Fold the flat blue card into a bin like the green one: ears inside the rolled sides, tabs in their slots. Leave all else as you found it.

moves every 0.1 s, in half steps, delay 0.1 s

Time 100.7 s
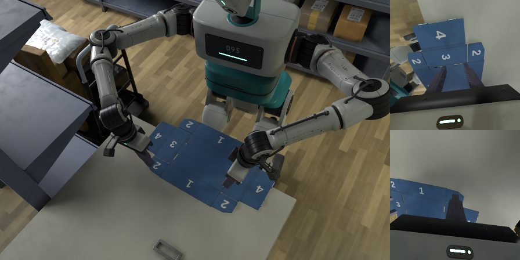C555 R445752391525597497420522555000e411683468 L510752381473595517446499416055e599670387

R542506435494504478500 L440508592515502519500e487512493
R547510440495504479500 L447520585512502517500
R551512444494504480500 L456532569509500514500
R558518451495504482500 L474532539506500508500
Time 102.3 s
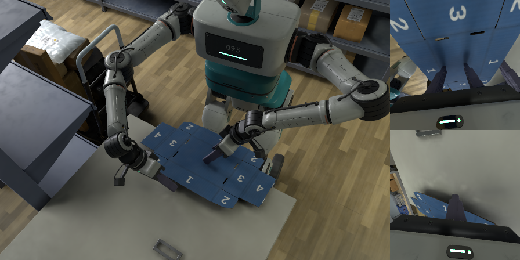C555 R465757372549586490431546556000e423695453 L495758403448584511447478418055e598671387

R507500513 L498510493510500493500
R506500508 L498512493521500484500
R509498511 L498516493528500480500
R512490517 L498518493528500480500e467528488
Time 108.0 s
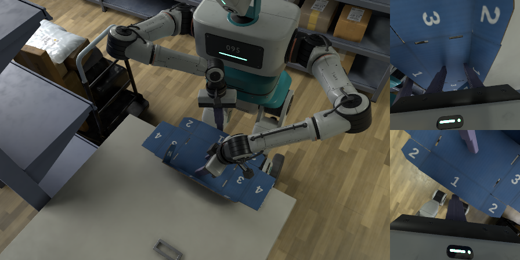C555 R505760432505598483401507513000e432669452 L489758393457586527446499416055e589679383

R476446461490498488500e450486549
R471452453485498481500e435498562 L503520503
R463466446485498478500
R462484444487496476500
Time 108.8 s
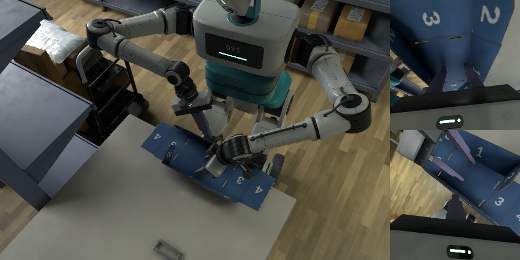C555 R494749415534590471407537508000e409677473 L488759393457586527446500416055e589679383

R488516486
R493512496
R493504516507508501500
R492494537513516501500
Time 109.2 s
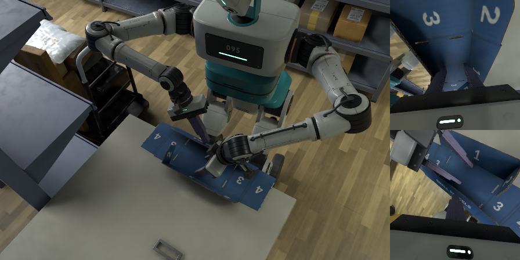C555 R493751414537588470409541508000e407681476 L488759393457586527446500416055e589679383

R491488547514520500500
R491488547514520500500
R490496548514520500500
R490502551514518500500e495484523
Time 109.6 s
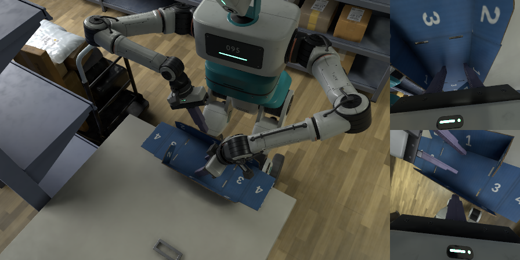C555 R491748424533591474411540524000e405678479 L488759393457586527446500416055e589679383

R490506554513516501500
R488506553511516500500
R478508546513516498500
R467510538514516500500
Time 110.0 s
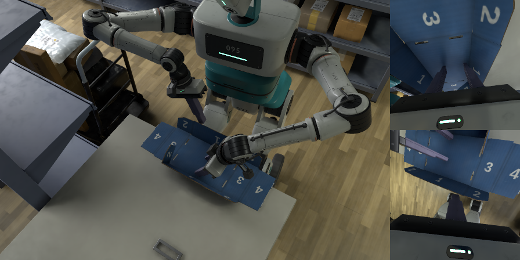C555 R489749435530593478416537539000e404676485 L488759393457586527446500416055e589679383

R463512533516516498500
R457510528516514498500
R443508501506510500500
R431504468497504500500
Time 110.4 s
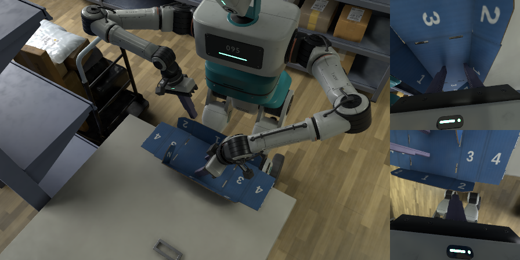C555 R480751442529594484421533552000e400679495 L488759393457586527446500416055e589679383

R439498436496502502500e499504507
R458494413e509488462
R498494407
R533498416
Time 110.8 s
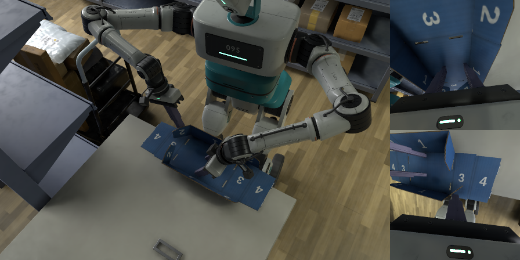C555 R469751427529594481422534552000e399680497 L488759393457586527446500416055e589679383

R561508445
R570518473
R561524497e522496454
R546524513e515496473
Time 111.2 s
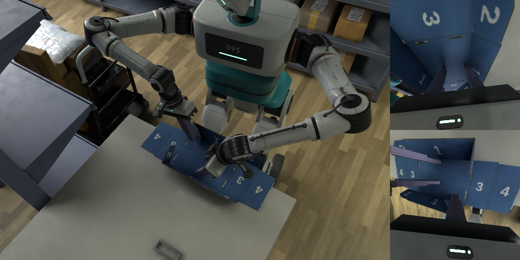C555 R482753417528594481422534552000e406678479 L488759393457586527446500416055e589679383

R526516514e505500489
R508510500e504502493
R496500460e508504483
R488494422498500496500e515508473
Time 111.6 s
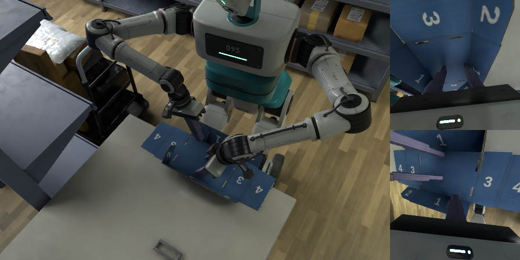C555 R487756418528594481422534552000e408678475 L488759393457586527446500416055e589679383

R491504411493500485500
R497516422485500478500 L507514501500502497475
R498520453488500483500 L525484488
R500520483 L545450471499504499460e538476509
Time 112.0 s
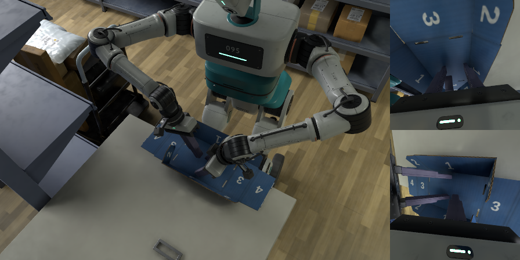C555 R485757401538589475426545550000e409684471 L489758392458586528446500416055e589679383

R503516497 L537438458497502500500
R500512500 L526454456497502497475
L519466454497500494500
R499510501 L517468453497500494500
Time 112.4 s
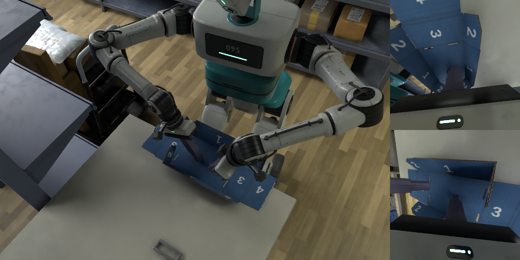C555 R486759400540588474427547549000e408686471 L497747384459587527445499417000e595675385

L513472452
L507478449
L504480449
L504484443
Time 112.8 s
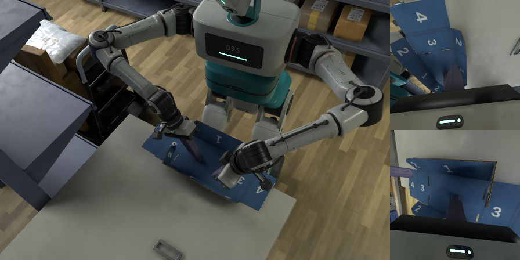C555 R486759400540588474427547549000e408686471 L499741373461588526445500417000e595674385

L504494424
L499512408e453520491
L502548422e454528490
L506572448
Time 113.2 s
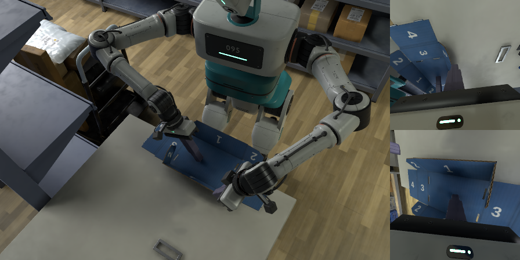C555 R486759400540588474427547549000e408686471 L500741356461588526444500417000e588677384

L504554473
L500520492
hold
L501500499
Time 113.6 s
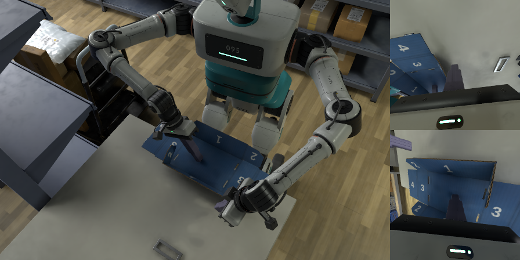C555 R486759400540588474427548549000e408686471 L501750352461588526444500417000e584683382

hold
hold
L517504514
L535506530500498500500
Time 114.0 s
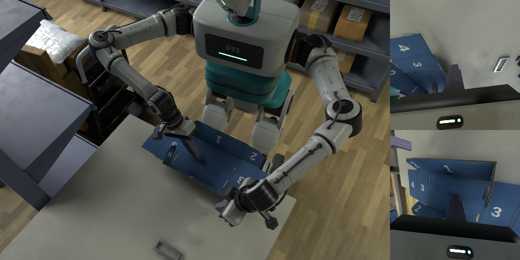C555 R486759400540588474427548549000e408686471 L501750352461588526445500417000e584683382

L543506536
L542506540
L540502563
L532494583501500499500e564480520
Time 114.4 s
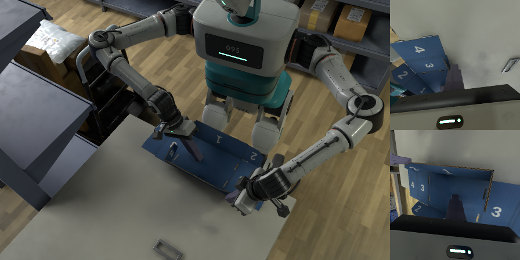C555 R486759400540588474427548549000e408686471 L510751360460588525446499416000e597681384

L496494588e531478513
L459498580e490482502
L438510554e454492490
L430518524e442502486
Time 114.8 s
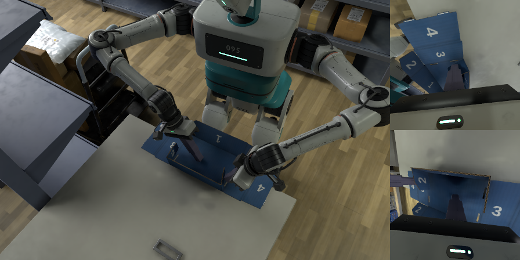C555 R486759400540588474427548549000e408687471 L507751378461589524446499416000e604677387

L438524501e442512486
L453524486e452512490
L473518485
L491508497
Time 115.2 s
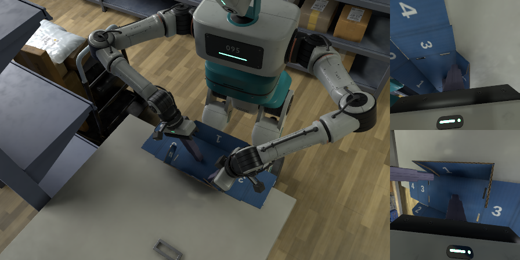C555 R486759400540588474427548549000e408686471 L495755378461589525446500416000e592678384

L515492534
L538474567
L558456572503500500500
L569448563504500498500
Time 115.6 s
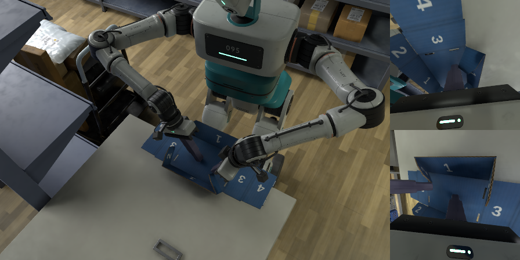C555 R486759400540588474427548549000e408686471 L500751387461588525446500416000e596676385

L580448552506500497500e581478534
L589450543506500497500
L594464543507500496500
L594480546508502494500
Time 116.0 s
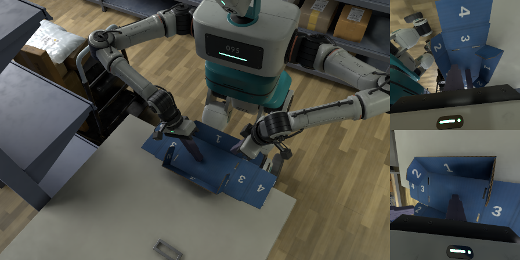C555 R486759400540588474427548549000e408687471 L518741398461588527446502416000e615672392

L589510543508502494500
L579538536
L557560521504500496500
L530566501503500497500e519522509
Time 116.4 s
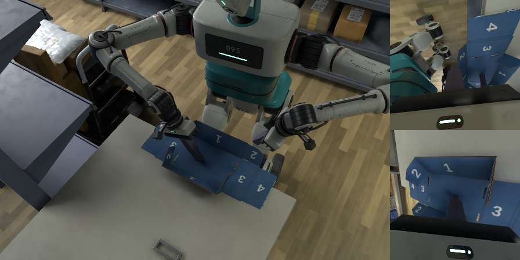C555 R486759400540588474427548549000e408687471 L536745407464588531446507416000e632679402

L496542458499502501500e488500489
L468512420494500503500
L444496414493500502500
L428492428493500502500
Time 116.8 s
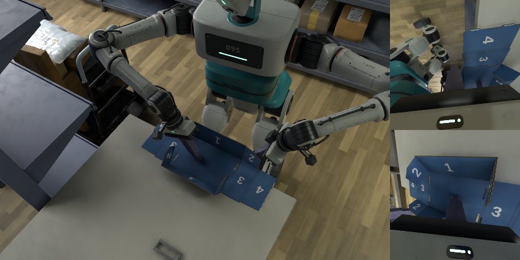C555 R486759400539588474427547549000e408686471 L534752397463588530446505416000e631681400

L417492465493500504500
L414496503492498506500e436476472
L429506537e449478481
L450518555e463488487
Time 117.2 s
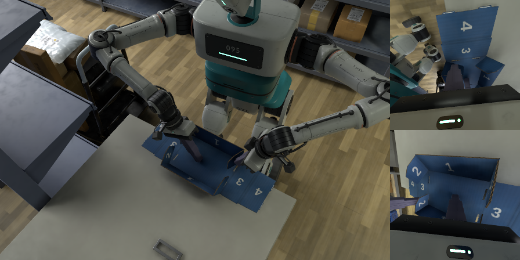C555 R485759400539588473427547549000e408686471 L516751392461589525446500416000e616676391

L476524557e481496493
L494524547e494500497
L502516530e500502500
L499508510e499502499
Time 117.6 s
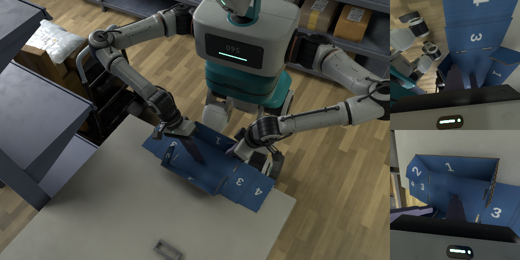C555 R485759400539588473427547549000e408686471 L512755403461589524446499416000e610674390

L473502482e471502489
L442498456e443500481
L424502452503500503500
R499502504 L424514461504500507500
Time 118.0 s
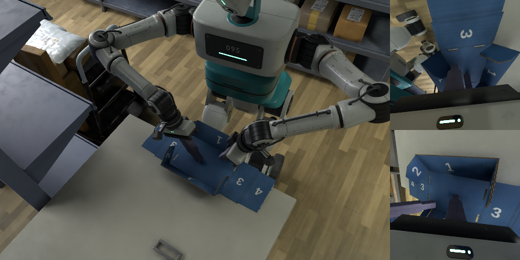C555 R485759400539588473427548549000e408686471 L504755398461588525446500416000e604674387

R496468507501498501500 L453520477
R490430513 L483520492
R475414523500498500500 L499514499
R456424535e477472556 L503512500
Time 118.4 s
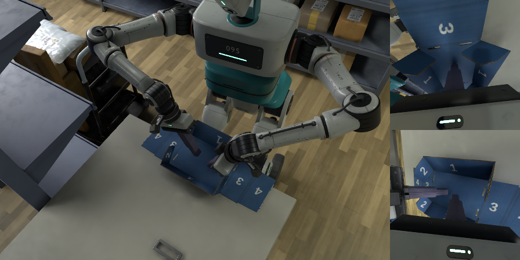C555 R484749402539588474426547548000e407683473 L495758394458587527446500416000e595678384

R440442545e472478573 L503514500
R430460553
R428482558
R429500562500500497500
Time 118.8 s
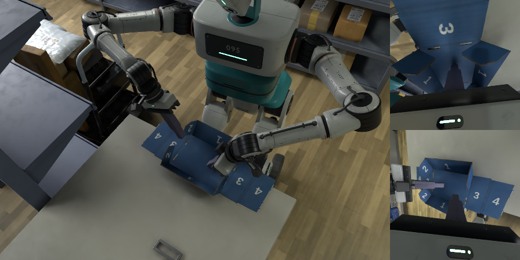C555 R470738412539588474426547548000e401679489 L495759394457586527446499416000e595679384

R434514569498500496500
R439520572496500493500
R447528573496500490500
R451534572496500490500
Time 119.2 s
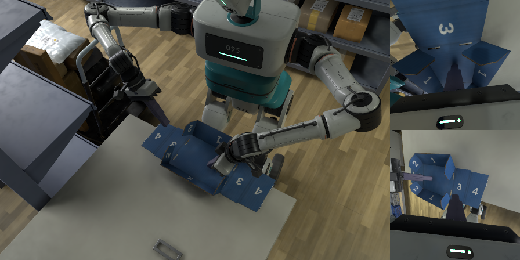C555 R456740428543585471428552546000e397687512 L495759394457586527446499416000e595679384

R452546568496498490500
R456556560496498490500
R466572547496500493500
R477578536497500494500
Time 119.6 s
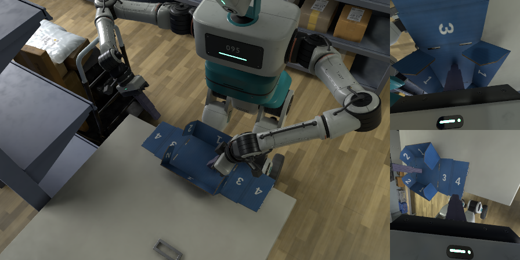C555 R446751442550580468432560543000e400694536 L495759394457586527446499416000e595679384

R488550519
R494516506500500500500
hold
hold
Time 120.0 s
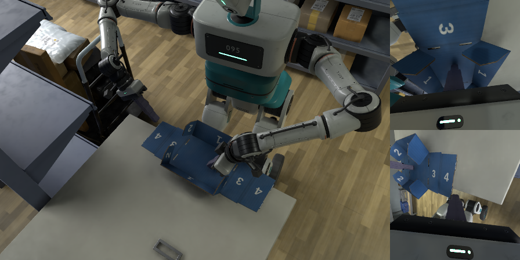C555 R444760446552579467434561542000e402696542 L495759394457586527446499416000e595679384

R512522490500502500500
R526542481
R531548477500502500500
R528540480
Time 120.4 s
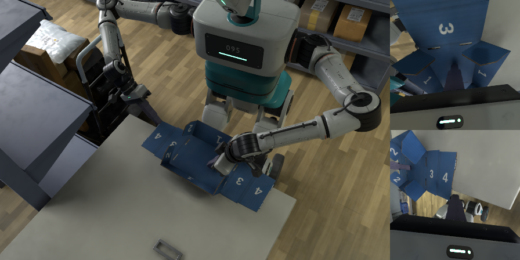C555 R448766443551579466434561543000e401696539 L495759394457586527446499416000e595679384

R517502488500502500500
R504462496
R507440493501500501500
R511436488502502504512
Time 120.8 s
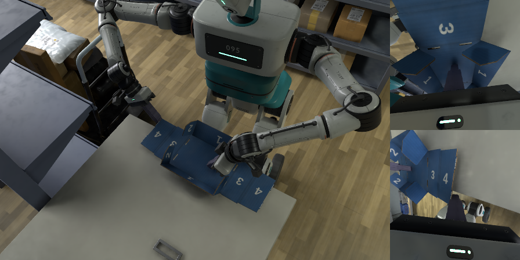C555 R451764441551579466434561544000e400696536 L495759394457587527446499416000e595679384

R509438473497508511500
R505442460492512520530e492482473 Le499506499
R512442453489514526500e489476459
R522444451491514527531e487468435
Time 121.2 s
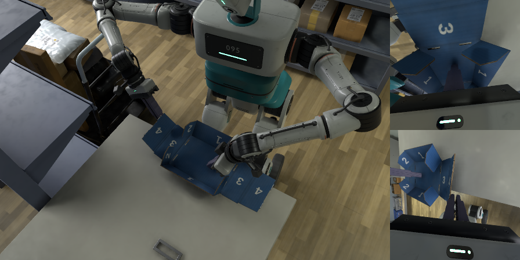C555 R453750435539583460431555547016e399694533 L495759393457587526446499416000e595679384

R536454448489514526500
R547464442488514524500
R555478442491512521500
R547492448493510519500
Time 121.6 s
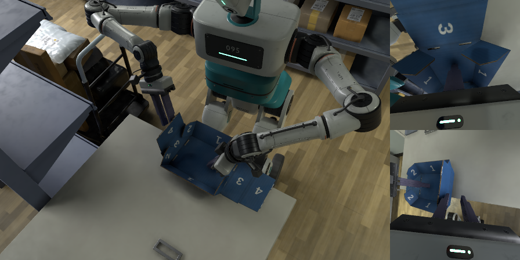C555 R462741424518585451425544550036e397686514 L495759393457587526446499416000e595679384

R497496489500506508500
R444498532504500498500
R419516553501496487500
R425536553497494483500 L506508503500502497540
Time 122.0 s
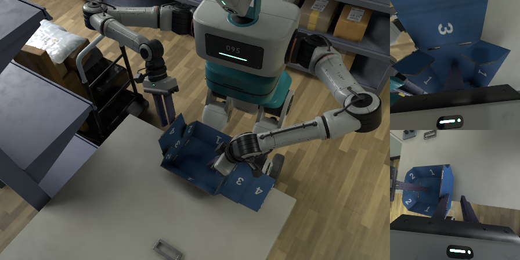C555 R458740424513586450425541551036e397683508 L495759393457586526446499416000e595679384

R437540542493496485500 L520474497497502492540e502470507
R454532531491500489500 L537436491493504485540
R476518519 L545412479487504482540
L550418468484502476540
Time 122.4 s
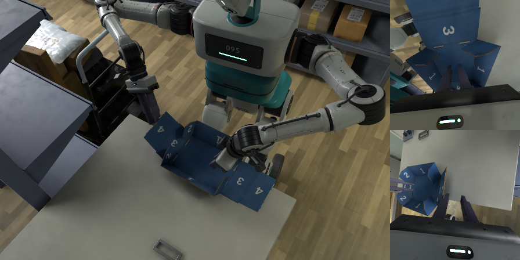C555 R446748433523581446429551548036e400694537 L500749392464590524444500417030e596673386

L558444459482500472540
L560470460482500472540
L539490474488500483540e497476511
L514498488497500494527
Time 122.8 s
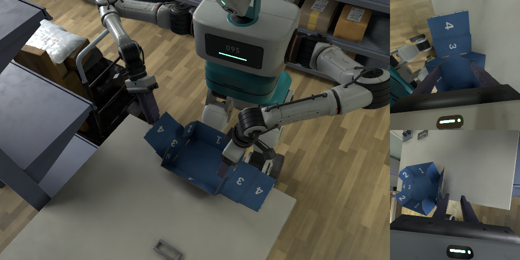C555 R445748433523581447429551548036e401694538 L512739384482598512444500417109e597663390

hold
hold
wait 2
L501502501
L500502503
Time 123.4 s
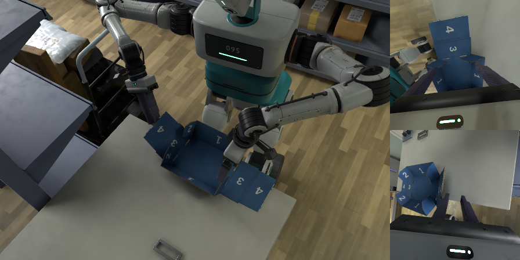C555 R445748433522582447429551548036e401694538 L513739383482598512444500417126e597662390

hold
hold
hold
L501516501500498500500
L500528503500496500468
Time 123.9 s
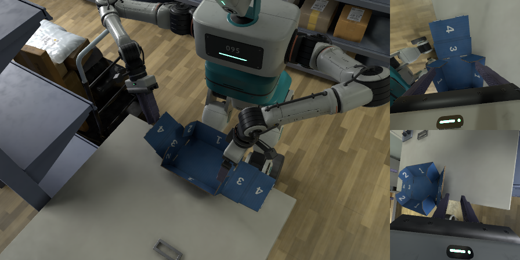C555 R445748433522582447428551548036e401694538 L513739384482598512444500417126e597662390

L499524501501496499500
L499520501501500499460
L496524502501500499460
L496528502500500497460
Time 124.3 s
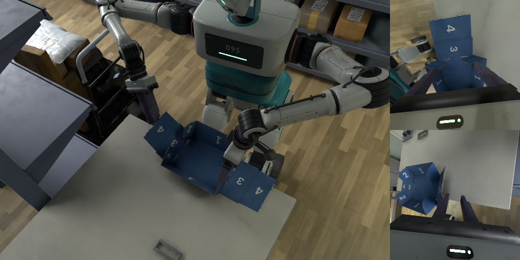C555 R445748433522581447428551548036e401694538 L512742384482598512446501416109e597663390

L494530503499500499460
R503498494 L494530503500500500464
R521484475500500506500 L497524503500500500500
R543468455503500511500e475462404 L499518501499500501500
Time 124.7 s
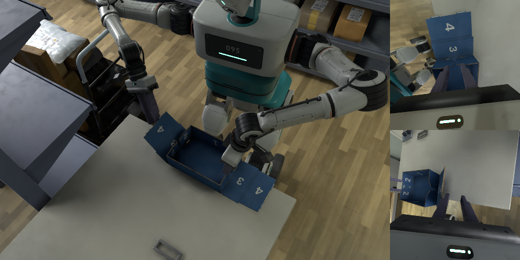C555 R446748433522582447429551548036e401694538 L511746384483598512446501416031e595664389

R561464448503500511500e480452376
R568470449502502510500e490450377
R570484453499504510500e501458377
R566498457499504510500
